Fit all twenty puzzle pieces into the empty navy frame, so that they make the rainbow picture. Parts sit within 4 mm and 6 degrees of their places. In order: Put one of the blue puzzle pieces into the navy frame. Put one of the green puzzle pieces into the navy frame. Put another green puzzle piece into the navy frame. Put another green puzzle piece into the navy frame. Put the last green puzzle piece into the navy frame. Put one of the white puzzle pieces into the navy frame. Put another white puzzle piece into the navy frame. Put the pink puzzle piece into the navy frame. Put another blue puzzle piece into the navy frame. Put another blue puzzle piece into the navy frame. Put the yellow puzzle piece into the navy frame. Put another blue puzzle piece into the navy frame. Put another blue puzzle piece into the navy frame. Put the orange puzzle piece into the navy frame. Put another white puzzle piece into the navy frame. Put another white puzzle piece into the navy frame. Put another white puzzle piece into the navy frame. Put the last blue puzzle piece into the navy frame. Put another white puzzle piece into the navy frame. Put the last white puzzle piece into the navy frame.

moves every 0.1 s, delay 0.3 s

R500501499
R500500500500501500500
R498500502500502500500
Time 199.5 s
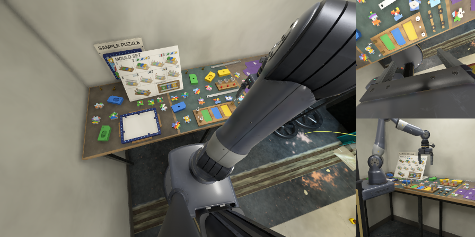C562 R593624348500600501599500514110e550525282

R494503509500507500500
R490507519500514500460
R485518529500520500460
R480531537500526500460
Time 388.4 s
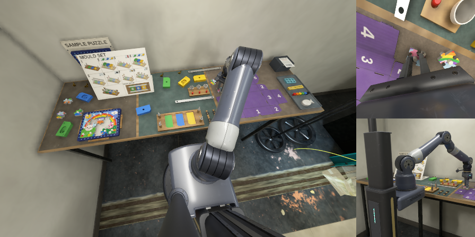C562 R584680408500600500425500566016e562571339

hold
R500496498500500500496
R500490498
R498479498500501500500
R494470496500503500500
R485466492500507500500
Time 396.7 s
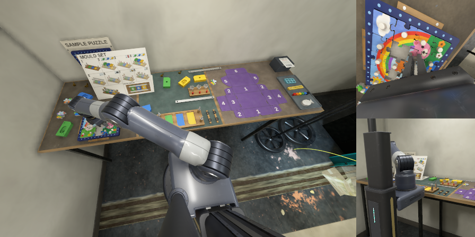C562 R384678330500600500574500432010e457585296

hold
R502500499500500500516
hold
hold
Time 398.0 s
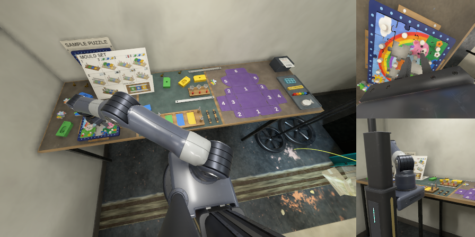C562 R385674330500600500574500433026e457583296

R536492517500495500500
R543498520500494500500
R547500521500494500500
R548500522500493500500
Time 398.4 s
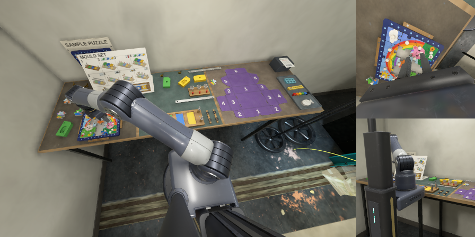C562 R393664334500600500576500436026e463572296

R547500522500493500500
R548500523500494499500
R548500522500494499500
R548501522500493500500
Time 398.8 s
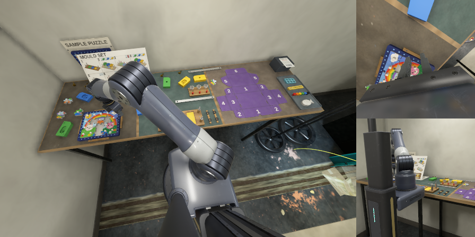C562 R413664344500600500583500444026e473560301

R548500523500493500500
R548500523500494500500
R548500522500494500500
R547500522500494499500
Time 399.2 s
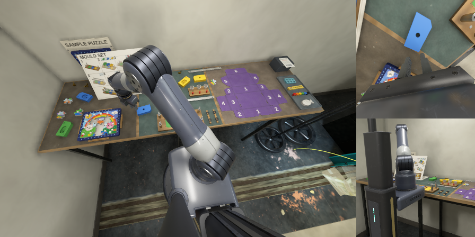C562 R433664354500600500588500452026e484553306

R547500522500493499500
R547501522500493500500
R548500522501494500500
R548500523501494500500
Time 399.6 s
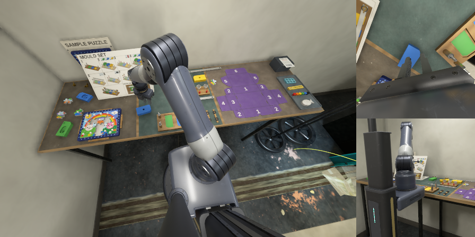C562 R454664365500600499592500461026e494549311

R547500523500493500500
R547501522500493499500
R548500522500494499500
R547500522500494500500
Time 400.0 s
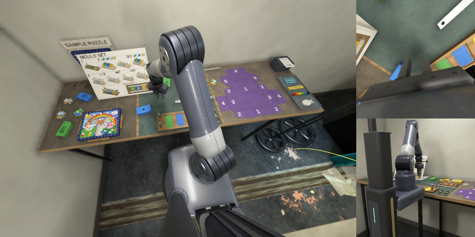C562 R474664376500600500595500470026e505547316

R547500523500493500500
R547500523500493500500
R548500523500494500500
R548501523501494500500
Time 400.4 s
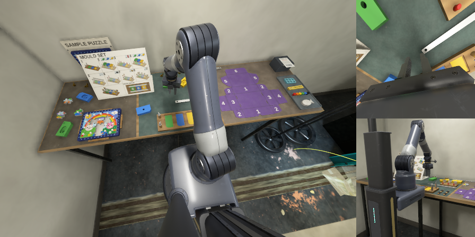C562 R495664386500600500598500480026e515547321

R547501522500494499500
R546500522500493499500
R547500522500493500500
R547500522500494500500
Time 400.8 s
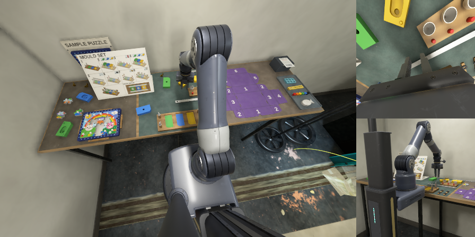C562 R516664396500600500599500490026e525550327

R546501522501494500500
R546501523501493500500
R546502522500494500500
R546504522500494500500
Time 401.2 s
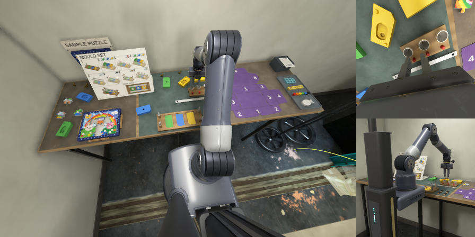C562 R536664407500600499600500500026e535555332

R546509522500494499500
R544514520500494499500
R537516516501495500500
R528515512501496500500
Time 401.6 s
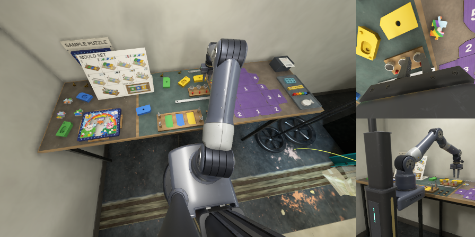C562 R557665418500600500600500510026e545564338

R517511506
R507506502500499500500
R502502499
hold
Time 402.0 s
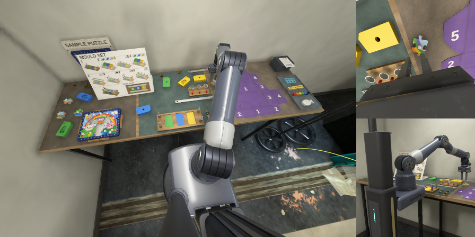C562 R571671425500600499599500517026e554578344

hold
hold
hold
hold
hold
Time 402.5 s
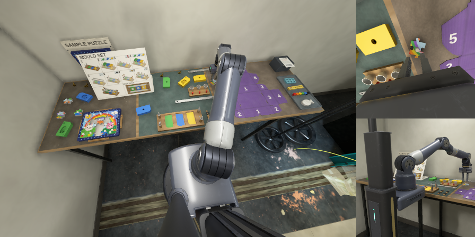C562 R573672425500600499598500517026e555581345

R501500500
R503500503
R503503504
R503507503
R502514500
R500519497
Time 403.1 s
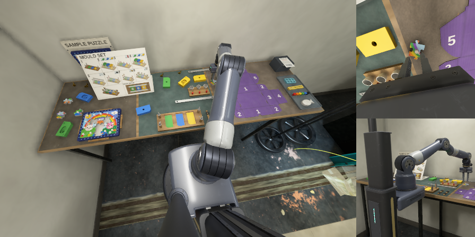C562 R573672427500600499598500517026e555583346

R499516497
R499510497
hold
hold
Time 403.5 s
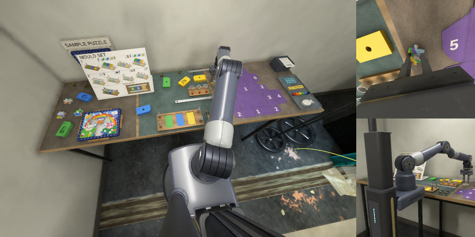C562 R574679428500600499598500517026e556589348

hold
R499500496500500500480
hold
hold
R500500497
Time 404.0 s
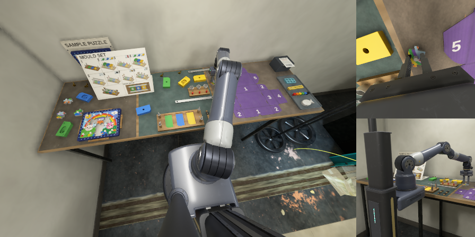C562 R574680428500600499598500517026e556590348

hold
hold
hold
hold
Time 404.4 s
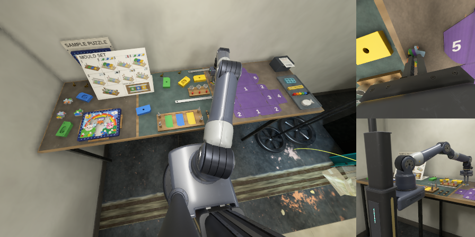C562 R574680429500600499598500517010e556590348

hold
R499500496
R497500496
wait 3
R499497496
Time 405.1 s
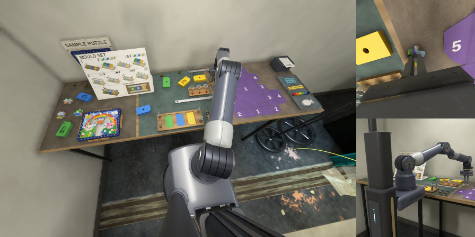C562 R574680428500600499598500517010e556590348

R499491496
R498481495501501500500
R496474492501504500500
R489470485500510500500
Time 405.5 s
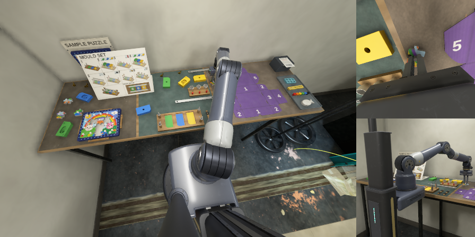C562 R573679428500600499598500517010e556590348

R481472477500517499500
R473479467500524499500
R467488460500530500500
R464495457500533500500
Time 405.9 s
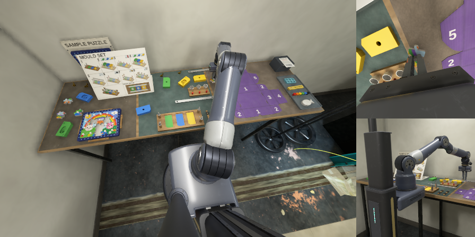C562 R570668424500600500600500506010e554579344

R464499456500534500500
R465500456500534500500
R465500458500533500500
R471500465500527501500
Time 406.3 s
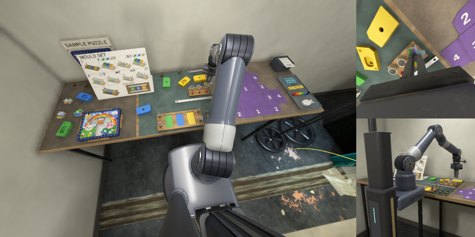C562 R556663408501600500592499461010e547559334

R478500472500521501500
R487500482500513500500
R494501491500506500500
hold
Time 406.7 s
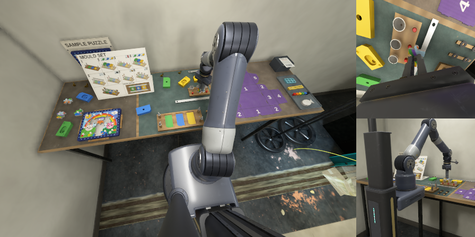C562 R542663392500600500566500425010e539547325

R500500498
hold
hold
hold
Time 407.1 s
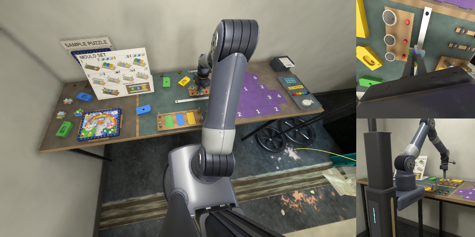C562 R539663389500600500559500420010e538545322

R501501499500501500500
B500503500
R500501499500500500500 B499512500
R499500498 B498525500
B497538500
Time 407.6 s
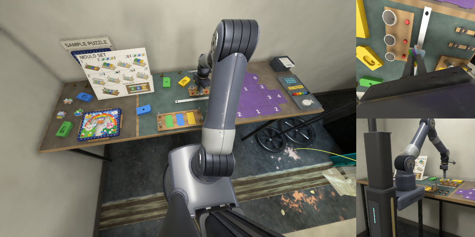C562 R539663389500600500559500419010e538545322

B496548500
B495555500
B495560499
B495562499
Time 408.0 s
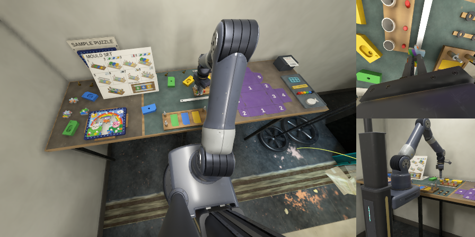C562 R539663388500600500559500419010e540545323

B495561500
B495557500
B496550500
B497542500
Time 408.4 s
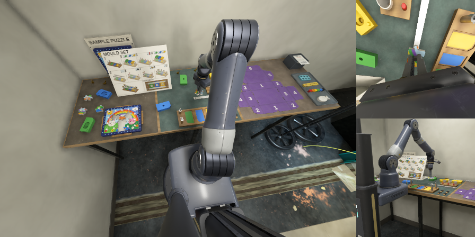C562 R539663388500600500559500419010e541545323

B497531500
B498518500
B500508500
B503508500
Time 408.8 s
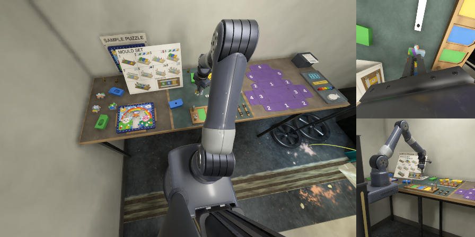C562 R539663388500600500559500419010e540545323

B506519500
B510532501
B513542501
B515550501
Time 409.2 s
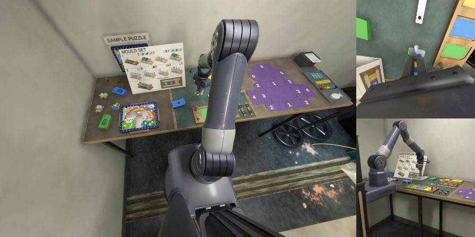C562 R539663389500600500559500419010e538545322

B517556500
B519560500
B519559501
B518557501
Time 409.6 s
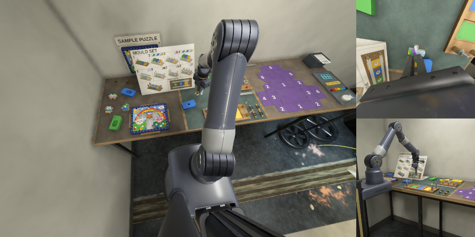C562 R539663389500600500559500419010e540545322

B516553501
B513546501
B510538500
B510527500
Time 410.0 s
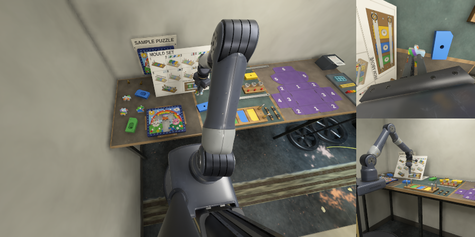C562 R539662389500600500559500419010e541545323

B508515500
hold
hold
hold
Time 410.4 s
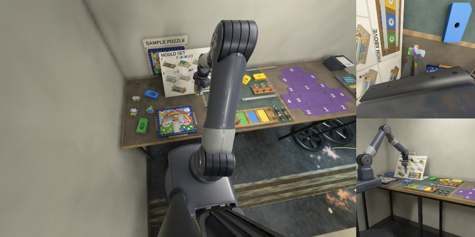C562 R539663390500600500559499419010e539546324

hold
hold
R499500497 B500500500
R496500494
